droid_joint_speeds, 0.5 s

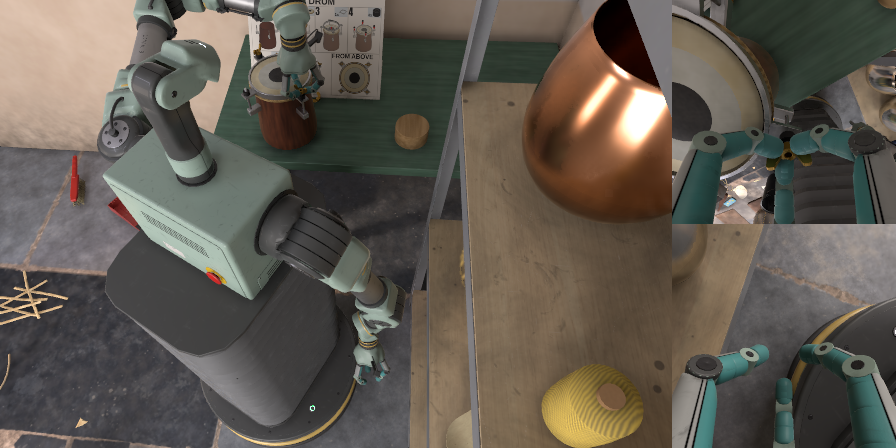R joints 17 20 -109 39 -134 47 117, 88 -315 333, -34 -25 -91, -28 95 -15, 36, tips 0 -26 146, 22 13 147, -22 13 147. L joints 109 31 -105 105 -105 98 -24, 476 132 991, 0 0 -100, 43 -90 0, 10, tips 0 15 131, 9 -5 129, -12 -6 131. Torso joints 337. Base. Camera -249 -478 1839, 43 31 -85, 53 -85 -4

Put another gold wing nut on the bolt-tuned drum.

[0.00, 0.00, 0.00, 0.00, 0.00, 0.00, 0.00, 0.75, 0.000, 0.000, 0.000, 0.000, 0.000, 0.000, 0.000, 0.000, 0.000, 0.08, -0.03, -0.12, -0.01, 0.12, -0.13, -2.09, 1.00, 0.000, 0.000, 0.000, 0.000, 0.000, 0.000, 0.000, 0.000, 0.000, 0.000, 0.000, 0.000, 0.000]
